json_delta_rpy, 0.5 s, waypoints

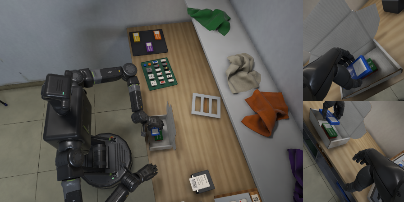R 368 -280 971, 3 2 -100, 87 50 4, 79, tips 15 0 124, 21 94 126, 4 94 125, -13 94 122, -28 95 107. L 461 -1 932, 0 0 -100, -100 0 0, 53, tips 16 -11 124, 21 -79 125, 4 -79 125, -12 -77 122, -28 -90 109. Base. Camera 336 -469 2234, 9 46 -88, 99 -12 3

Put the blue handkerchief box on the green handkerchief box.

{"right": {"position": {"x": -0.4, "y": 1.5, "z": -0.4}, "rotation": {"roll": -0.6, "pitch": -0.4, "yaw": 0.2}, "thumb": {"thumb_x": 0.1, "thumb_y": 0.1, "thumb_z": 0.0}, "index": {"index_x": 0.0, "index_y": 0.2, "index_z": 0.0}, "middle": {"middle_x": 0.1, "middle_y": 0.9, "middle_z": -0.1}, "ring": {"ring_x": 0.0, "ring_y": 0.2, "ring_z": 0.0}, "little": {"little_x": 0.0, "little_y": 0.0, "little_z": 0.2}}, "left": {"position": {"x": 20.4, "y": 2.6, "z": -20.0}, "rotation": {"roll": 0.1, "pitch": 0.2, "yaw": -0.1}, "grip": 0.39, "thumb": {"thumb_x": -0.5, "thumb_y": -13.5, "thumb_z": -0.6}, "index": {"index_x": -0.1, "index_y": 7.2, "index_z": -0.9}, "middle": {"middle_x": 0.0, "middle_y": 4.0, "middle_z": -1.0}, "ring": {"ring_x": 0.4, "ring_y": 1.9, "ring_z": 0.5}, "little": {"little_x": 0.0, "little_y": -0.1, "little_z": 0.1}}, "base": {"forward": -0.1, "left": 0.1, "turn_left": 0.0}}
